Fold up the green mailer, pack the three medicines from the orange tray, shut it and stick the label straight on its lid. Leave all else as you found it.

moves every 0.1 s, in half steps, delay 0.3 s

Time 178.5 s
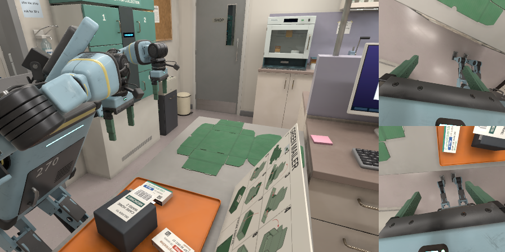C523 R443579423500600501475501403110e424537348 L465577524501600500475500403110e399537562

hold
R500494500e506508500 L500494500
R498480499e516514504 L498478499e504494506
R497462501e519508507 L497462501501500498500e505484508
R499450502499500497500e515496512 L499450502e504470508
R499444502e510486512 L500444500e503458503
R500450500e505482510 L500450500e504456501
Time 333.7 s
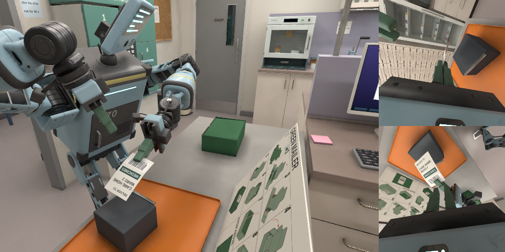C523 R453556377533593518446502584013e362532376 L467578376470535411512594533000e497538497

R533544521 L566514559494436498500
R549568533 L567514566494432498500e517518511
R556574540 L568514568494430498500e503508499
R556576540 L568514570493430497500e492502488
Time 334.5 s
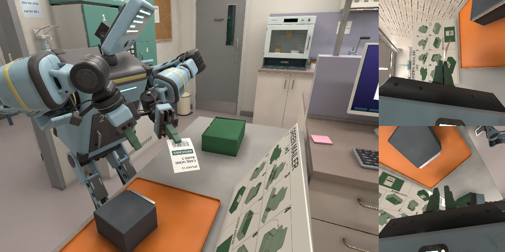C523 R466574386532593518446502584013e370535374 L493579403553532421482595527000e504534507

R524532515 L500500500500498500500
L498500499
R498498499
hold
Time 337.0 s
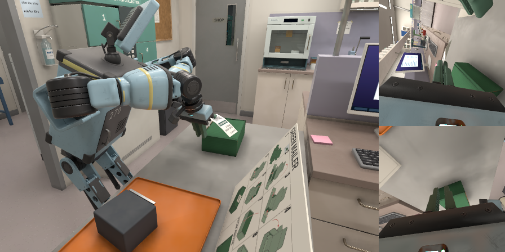C523 R513589438523593530417502556013e429537382 L528581461589531465471595511000e495536547

B496501542
B497501529
B499500515
hold
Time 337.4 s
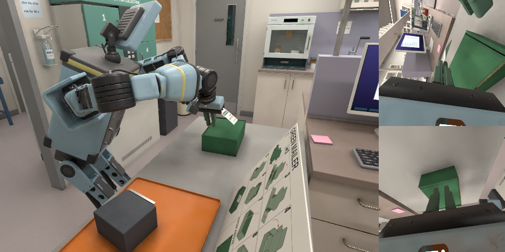C523 R522589461517593533409502541013e451537392 L533581486593531481470595506000e485535567

hold
hold
hold
hold
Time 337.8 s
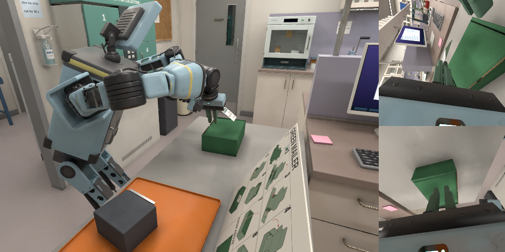C523 R524589467516593534407502537013e457537396 L533581492594531485470595505000e481535572

hold
R500500500
hold
hold
R500500500
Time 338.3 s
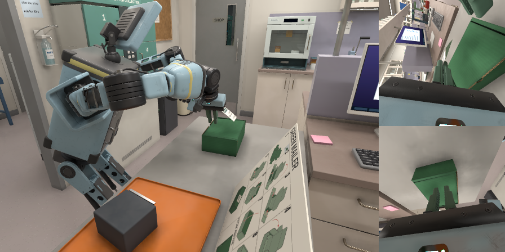C523 R524589466516593534407502537013e457537396 L534581492594531485470595505000e481535572

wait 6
R537506522 L500528504499500491500
R573510544 L503554510497500480500
R592516558 L505570510496500477500
R590514557 L505566510497500480500e508550478
R573524555499498497500 L500554506499500487500
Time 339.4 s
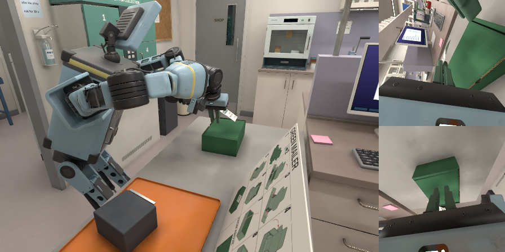C523 R529589470516593534407502537013e459537398 L533584492595526485474596504000e482537572

R557534553 L497540501
R539544549 L500532500
R525548541 L500526500
R512544526 L498516499
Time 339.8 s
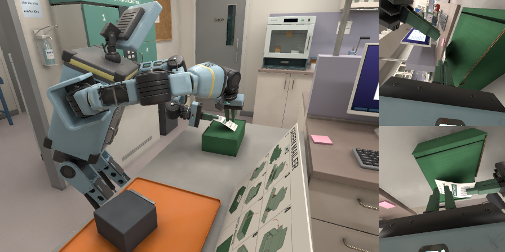C523 R546594482515593534407502536013e473540416 L534597494598514484486599502000e484547568

R504536512
R500530504e504506506
R500528500
R500518500 L502500501
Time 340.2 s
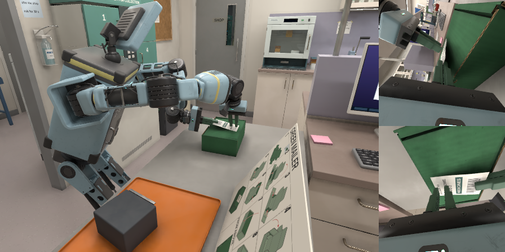C523 R550604489516593534407502536013e479547425 L534602494598514484486599502000e484552567

R500520500
hold
hold
L502500501497500501512
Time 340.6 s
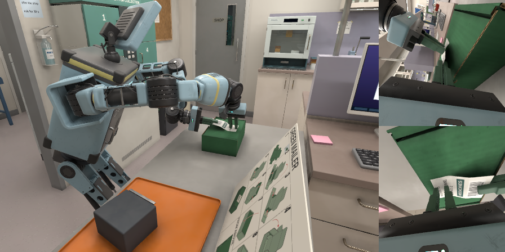C523 R550605490517592535407503536013e479547425 L534602494598514484486599503000e484552567

hold
hold
hold
L502500501
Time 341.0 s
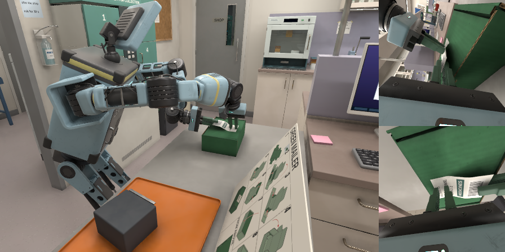C523 R550605490516592535407503536013e479547425 L534602494598514485486599503012e484552567

L499496502
L497494503
L490494505
L483496504
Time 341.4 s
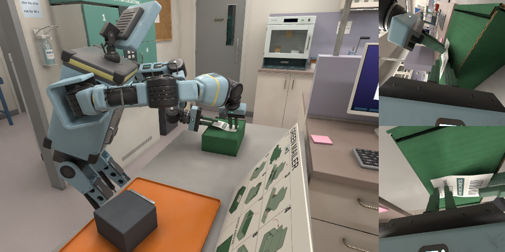C523 R550605490516592535407503536013e479547425 L534601494598514484486599502012e484552567

L478498507
L473498509e499492502
L468496512e498488499
L466490511
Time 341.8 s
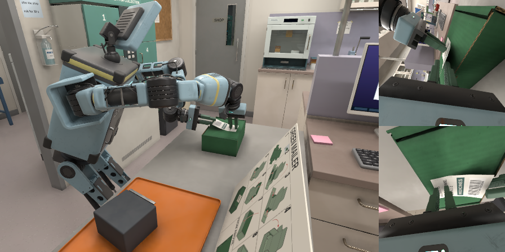C523 R550605490516592535407503536013e479547425 L530600495598514484486599502012e484551568

L464466510503500510500
L467448507504500518500
L482460504503500516500
L496488500
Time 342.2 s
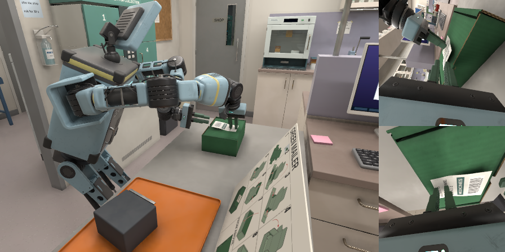C523 R550605490516592535407503536013e479547425 L523598497598515484485599502012e484549569

hold
hold
L502500501
hold
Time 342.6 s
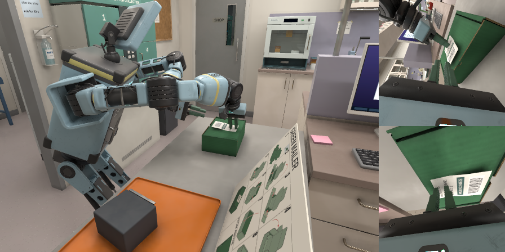C523 R550605490517592535407503536013e479547425 L519592498596524485476597504012e483542573

R500508500499500502540 L504488512500500506538
R500492500 L508464535503500516500e492460550
R485480505 L513448556504500523500
R456476514 L521446570504500525500
R439490514 L527454576504500525500e472458603
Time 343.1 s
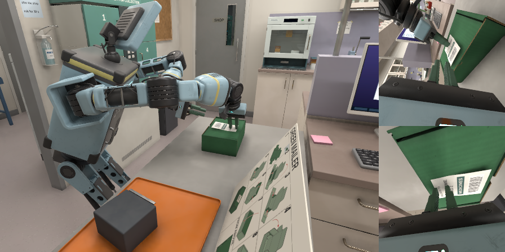C523 R550605489516593534407503536024e479547425 L519590500595527485473596504019e483542574

R442504513 L530454580504500525500e465460600
R460514509 L524464560503500520500
R483516504 L513480528
R496524500 L504500506
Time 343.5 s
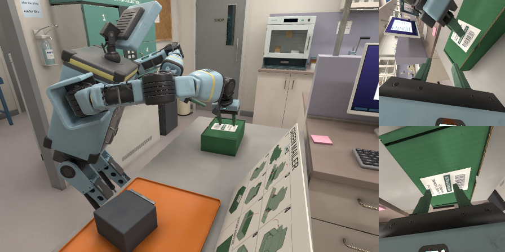C523 R541602492516593534407503536053e476543421 L524579515589544486457590507050e479531594

R501522498
R500508500
R500494500
R509486521
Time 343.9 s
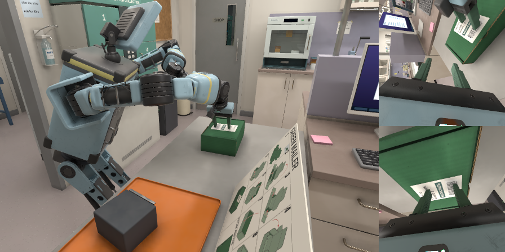C523 R538606493516593534407503536053e475543419 L527575521586550487451587508050e475528603

R525484558 L500500500
R524496567
R513512539
R505518508
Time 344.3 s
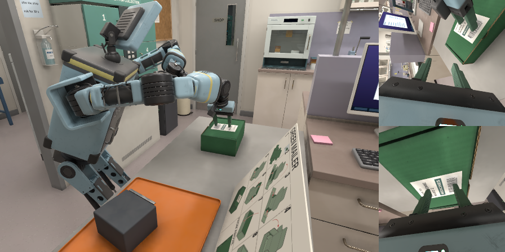C523 R539604496516593534407502536053e476543420 L527575521586550487451587508050e475528603

R501520496
R499508497
R498492499
R516484491
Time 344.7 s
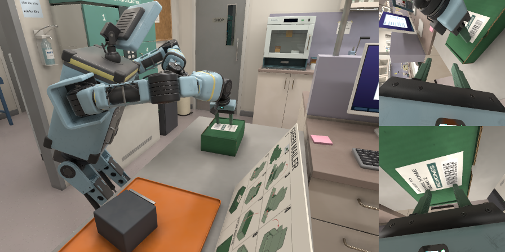C523 R542606503516592535407502536053e479544429 L527575521586550487451587508050e475528603

R546482481
R551496478
R528512489
R508520496
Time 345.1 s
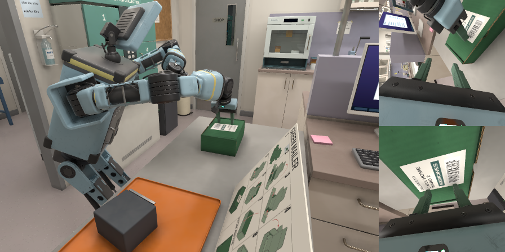C523 R544604502516593534407502536053e479544429 L527575521586550487451587508050e475528603

R500520500
R500506500
R500492500
R483486483e488480474
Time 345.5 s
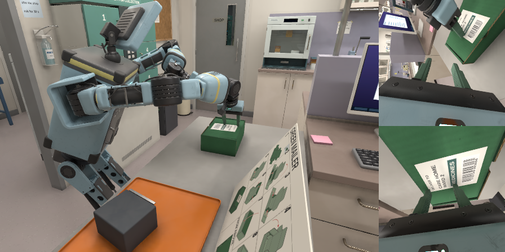C523 R550605500516593534407502536053e481547432 L527575521586550487451587508050e475528603

R454484451e472470432
R449498443
R472510466
R493522491
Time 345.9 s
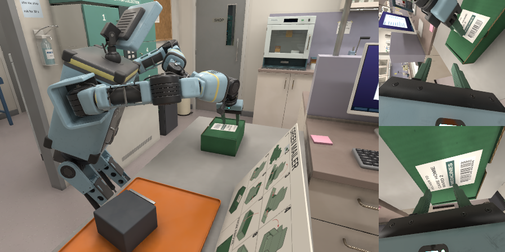C523 R547604497516593534407502536053e480546430 L527575521586550487451587508050e475528603

R501520503
R501506503
R500494500
R498474495
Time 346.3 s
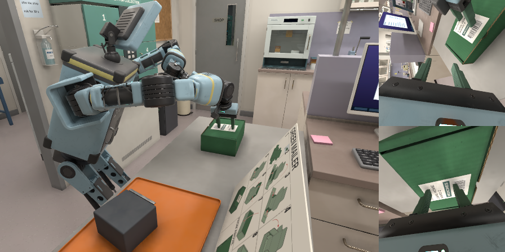C523 R542606491516593534407503536053e476544420 L527575521586550487451587508050e475528603

R490448488
R472442472
R451454454
R439462441
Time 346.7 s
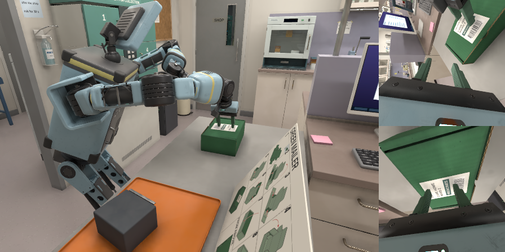C523 R541602490516593534407502536053e476543420 L527575521586550487451587508050e475528603

R434464437e442478427
R430464436e439482430
R428466435e434490431
R446472450
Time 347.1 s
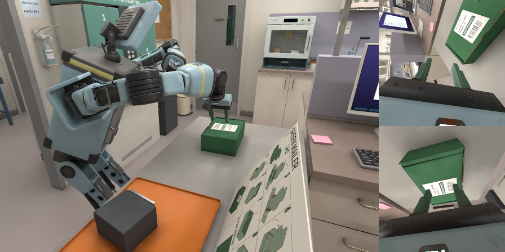C523 R531592480516593534407503536053e468538408 L527575521586550487451587508050e475528603

R473488475
hold
hold
hold
